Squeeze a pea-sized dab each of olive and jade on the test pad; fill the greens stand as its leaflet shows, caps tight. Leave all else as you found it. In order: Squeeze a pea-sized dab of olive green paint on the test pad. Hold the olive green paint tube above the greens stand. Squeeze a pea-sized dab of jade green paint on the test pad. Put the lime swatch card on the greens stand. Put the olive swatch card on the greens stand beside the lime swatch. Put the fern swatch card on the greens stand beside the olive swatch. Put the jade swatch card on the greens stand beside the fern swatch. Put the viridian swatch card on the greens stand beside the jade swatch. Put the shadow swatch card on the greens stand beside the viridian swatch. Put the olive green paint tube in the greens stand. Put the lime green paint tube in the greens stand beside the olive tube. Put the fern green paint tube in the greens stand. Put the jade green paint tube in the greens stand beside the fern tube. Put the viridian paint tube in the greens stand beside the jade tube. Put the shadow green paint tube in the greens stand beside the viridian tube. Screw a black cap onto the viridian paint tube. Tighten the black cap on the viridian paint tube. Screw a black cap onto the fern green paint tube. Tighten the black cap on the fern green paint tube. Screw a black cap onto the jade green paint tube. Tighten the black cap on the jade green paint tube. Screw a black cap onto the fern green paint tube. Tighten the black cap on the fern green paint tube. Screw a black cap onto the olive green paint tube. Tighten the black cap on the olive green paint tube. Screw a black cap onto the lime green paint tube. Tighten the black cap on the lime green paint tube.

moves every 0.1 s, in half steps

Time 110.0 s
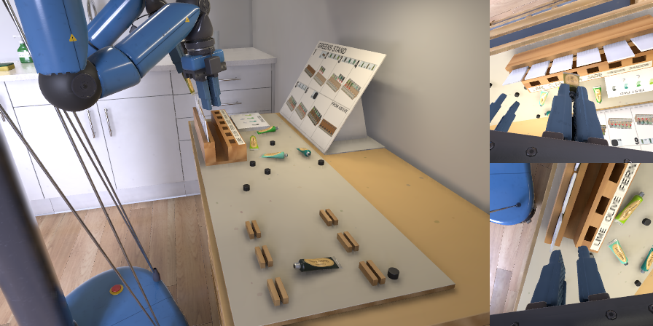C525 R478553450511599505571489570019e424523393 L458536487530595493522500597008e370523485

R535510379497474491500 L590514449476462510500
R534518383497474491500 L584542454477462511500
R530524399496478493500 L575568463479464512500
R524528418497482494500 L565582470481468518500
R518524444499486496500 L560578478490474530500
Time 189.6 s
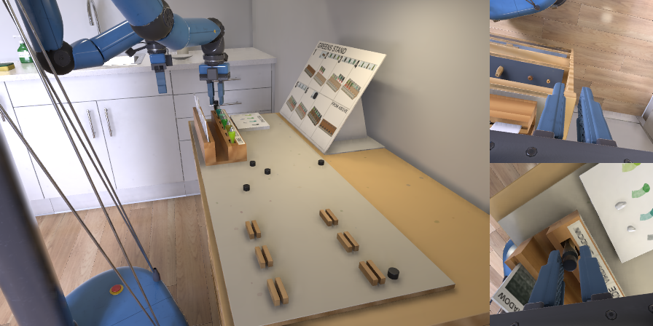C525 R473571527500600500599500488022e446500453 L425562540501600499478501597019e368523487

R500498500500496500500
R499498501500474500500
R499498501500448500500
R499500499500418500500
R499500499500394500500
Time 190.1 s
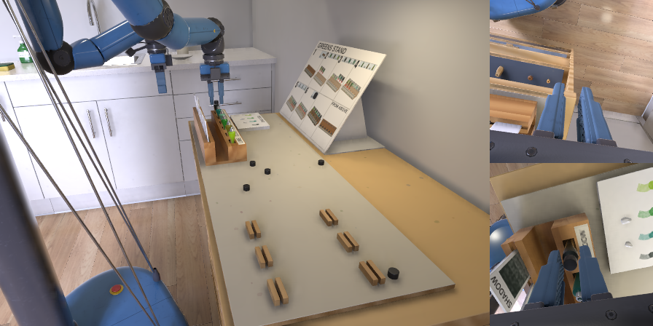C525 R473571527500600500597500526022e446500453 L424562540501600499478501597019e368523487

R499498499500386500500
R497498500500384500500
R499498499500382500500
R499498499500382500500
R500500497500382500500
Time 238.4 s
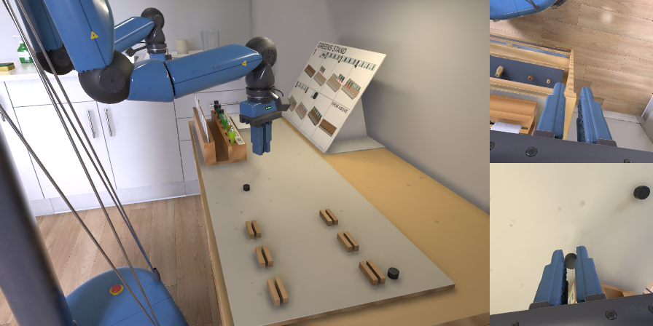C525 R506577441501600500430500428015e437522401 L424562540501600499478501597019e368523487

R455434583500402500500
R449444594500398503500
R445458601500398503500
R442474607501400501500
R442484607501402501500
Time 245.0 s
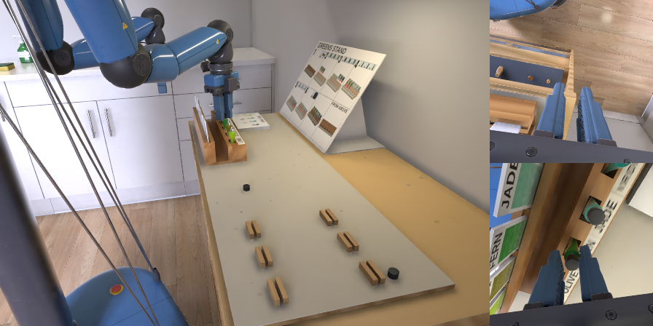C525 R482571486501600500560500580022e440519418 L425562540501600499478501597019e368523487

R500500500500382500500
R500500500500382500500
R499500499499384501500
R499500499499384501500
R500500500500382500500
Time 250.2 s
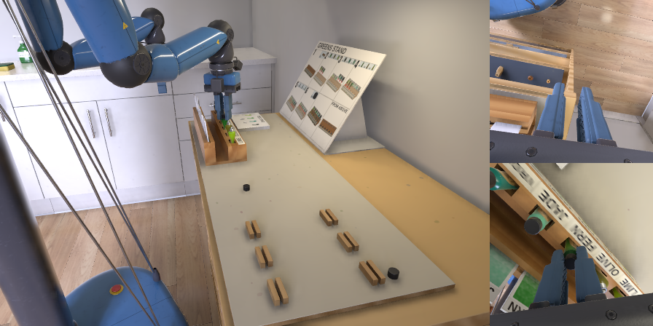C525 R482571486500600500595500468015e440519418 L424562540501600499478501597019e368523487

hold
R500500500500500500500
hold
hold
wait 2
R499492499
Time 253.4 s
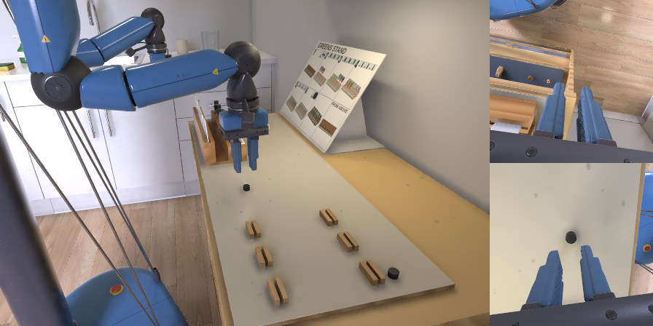C525 R497579415500600500404500471025e420523394 L424562540501600499478501597019e368523487

R502508490500480500500
hold
R500500500
hold
hold
R500504500
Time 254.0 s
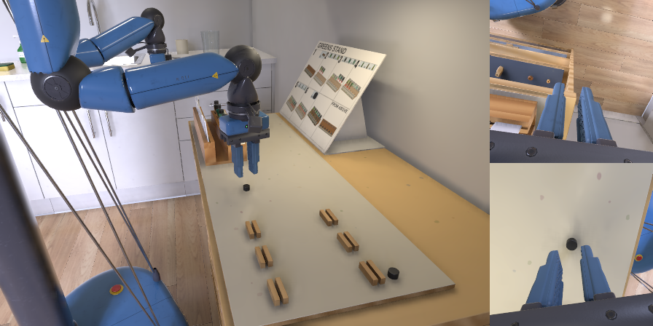C525 R498580414500600500409500459025e420523394 L424562540501600499478501597019e368523487

R500512497
R500522497
R500532497
R500536497
R500530497
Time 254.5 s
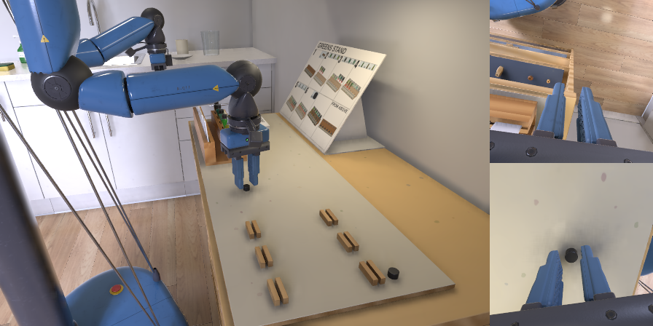C525 R498588413500600500409500459025e420523394 L424562540501600499478501597019e368523487

R501520499
R500510500
R500504500
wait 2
R500500500500500500475
hold
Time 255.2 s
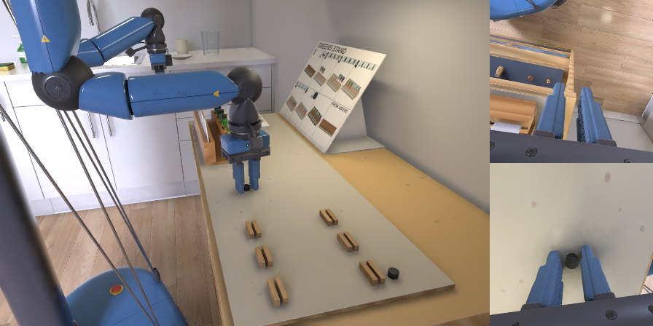C525 R498590413500600500409500459025e420523394 L424562540501600499478501597019e368523487

hold
hold
hold
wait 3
R500494500
R497486503500496500500
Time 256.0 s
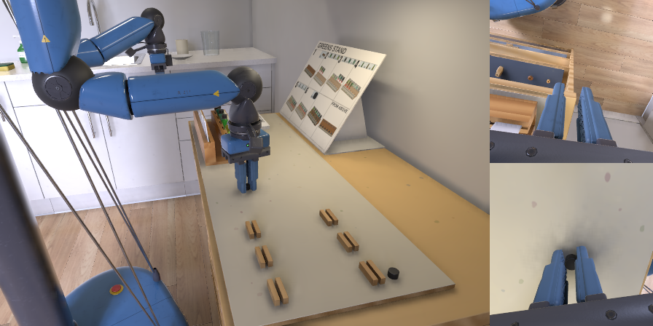C525 R498590413500600500409500459015e420523394 L424562540501600499478501597019e368523487

R496476516500486500500
R493466532500470500500
R489456555500448500500
R485450576500430500500
R481444592500416500500
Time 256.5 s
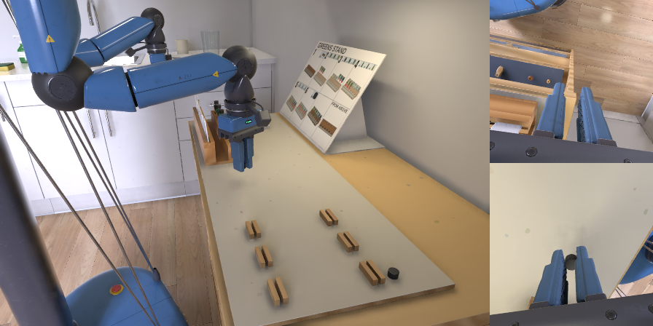C525 R495580424501600500431500428015e421523393 L424562540501600499478501597019e368523487

R478438603501406501500
R479438610501400501500
R477446611501400501500
R477456611501402501500
R477470609501406501500
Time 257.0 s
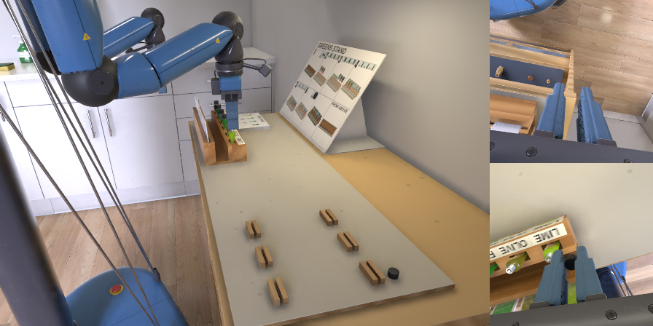C525 R489565454501600500516500401015e431523401 L424562540501600499478501597019e368523487

R479486596501420501500
R484500578500436500500
R491506551500458500500
R495506527501478501500
R498504510
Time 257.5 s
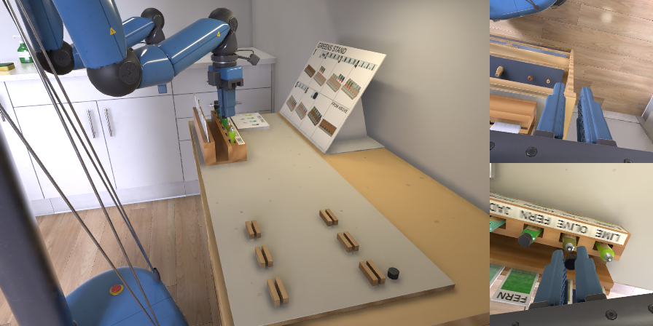C525 R485564472500600500562500422015e437521410 L424562540501600499478501597019e368523487

hold
hold
hold
R501506501
R503514503
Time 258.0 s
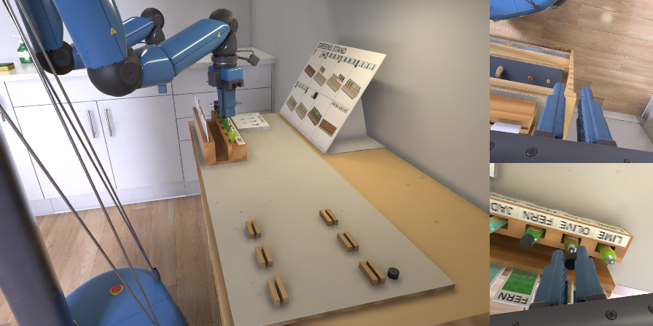C525 R485565472500600500563500422015e437521410 L424562540501600499478501597019e368523487

R504518501
R504520501
R503520500
R500516500
R500510500
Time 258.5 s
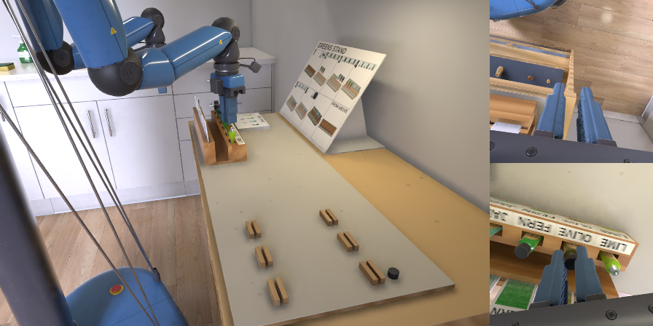C525 R486569473500600500563500422015e437521410 L424562540501600499478501597019e368523487

R499512499
hold
hold
hold
hold
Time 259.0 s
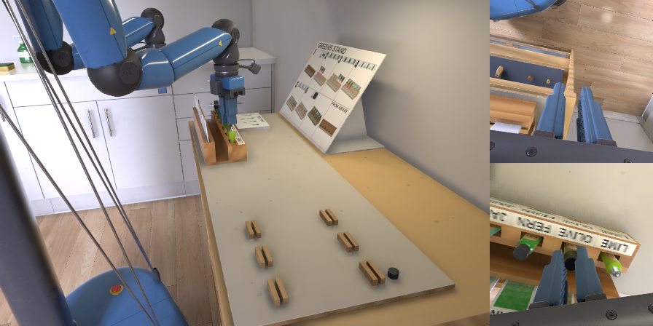C525 R486570472500600500563500422015e437521410 L424562540501600499478501597019e368523487

hold
R500504500500526500500
R500504500500558500500
R500504497500586500500
R500504497500608500500
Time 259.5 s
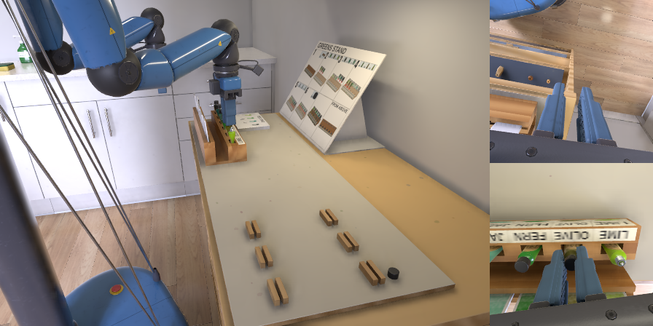C525 R486570472501600500529500404015e437521410 L424562540501600499478501597019e368523487

R499504499499618501500
R499504499499618501500
R499504499501618501500
R497504500501620501500
R497504500500620500500
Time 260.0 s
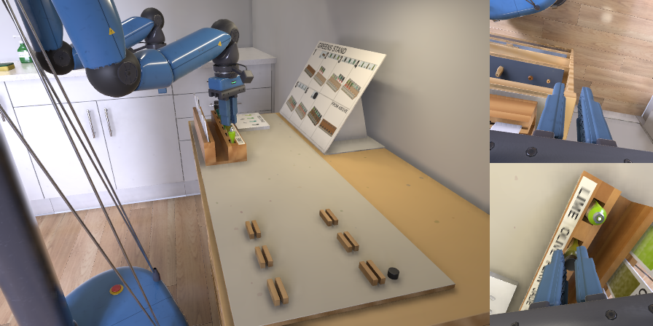C525 R486570472500600500427500432015e437521409 L424562540501600499478501597019e368523487

R497504500500618500500
R497504500501618501500
R499504501501620501500
R499504501500620500500
R499504501500618500500
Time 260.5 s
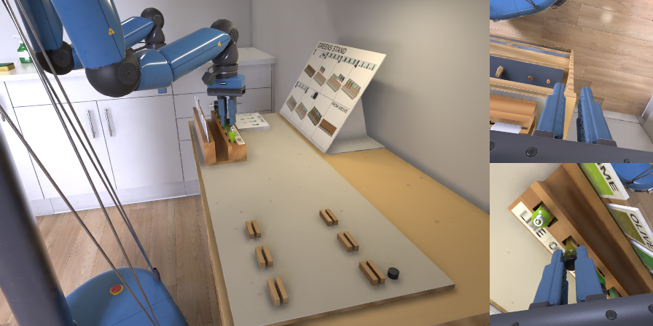C525 R486570472500600500407500536015e437521409 L424562540501600499478501597019e368523487

R499504501501618501500
R499504501501620501500
R500504503500620500500
R500506503500620500500
R500506503500618500500
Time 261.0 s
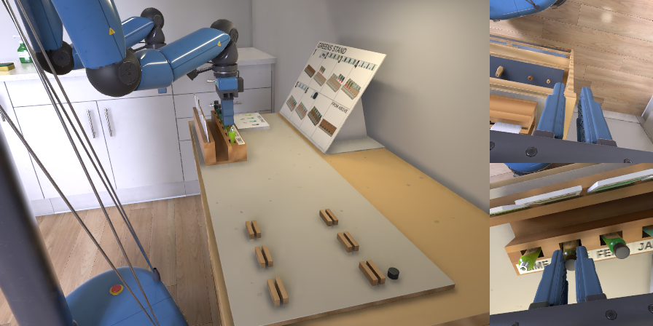C525 R485570472500600500491500600015e437521410 L424562540501600499478501597019e368523487

R501506501500618500500
R501506501500620500500
R501506501500620500500
R503504500500618500500
R503504500501618499500
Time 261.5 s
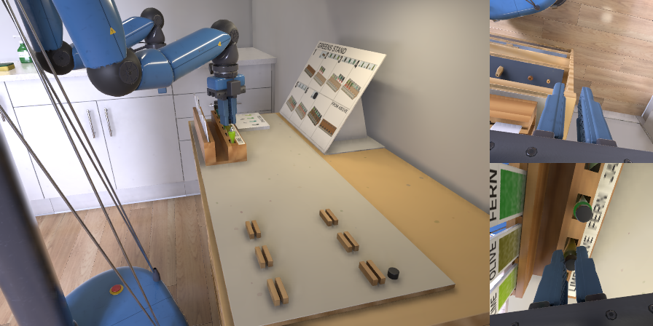C525 R485571473500600500586500552015e437521410 L424562540501600499478501597019e368523487

R503504500501620499500
R503504500500616500500
R503504500500594500500
R503504500500568500514
R503504500499538499507
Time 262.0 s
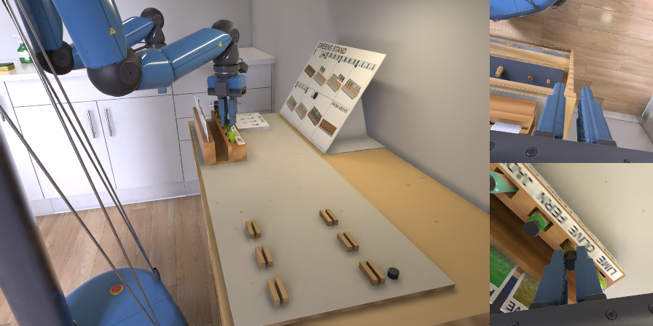C525 R486571473499600500593501463015e437521410 L424562540501600499478501597019e368523487

hold
hold
hold
hold
R499498499501496499500
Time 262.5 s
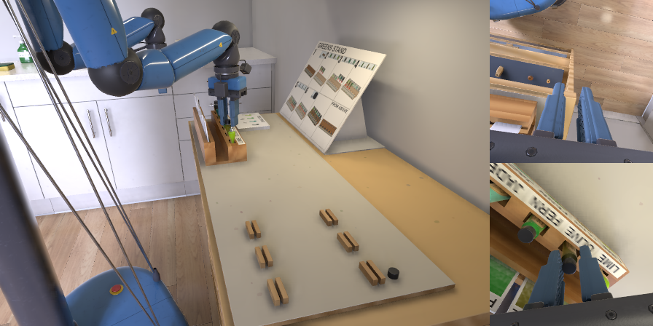C525 R486571473500600499591500458022e437521410 L425562540501600499478501597019e368523487

R497498500501476499500
R497498500500450500500
R499500501500418500500
R500500500500394500500
R500500500500384500500
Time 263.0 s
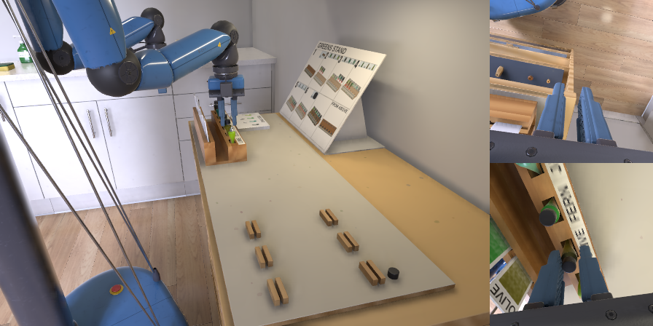C525 R486571473501600500600499504022e437521410 L424562540501600499478501597019e368523487

R499500499500382500500
R497498500500382500500
R497498500500382500500
R499500499500382500500
R500500497499382501500
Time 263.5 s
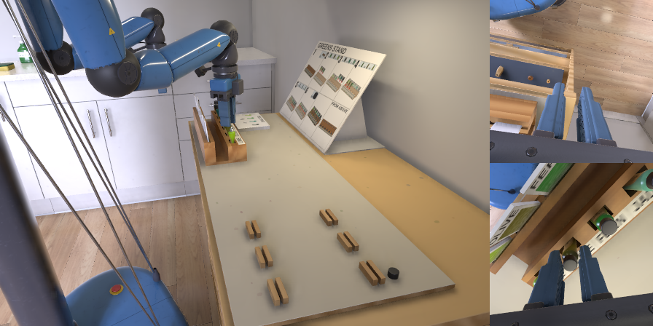C525 R485571472500600500529499596022e436521409 L424562540501600499478501597019e368523487

R500500497500382500500
R500500500500384500500
R499500499500384500500
R500498497500382500500
R501498499500382500500
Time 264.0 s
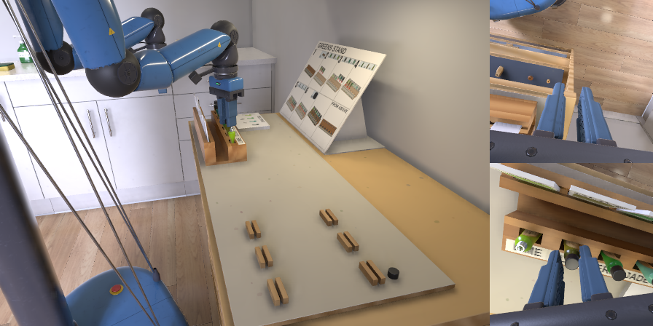C525 R485571472500600500427500569022e436521409 L424562540501600499478501597019e368523487

R501500499499382499500
R501500499499382499500
R501500499500382500500
R500498500500382500500
R500498500500382500500
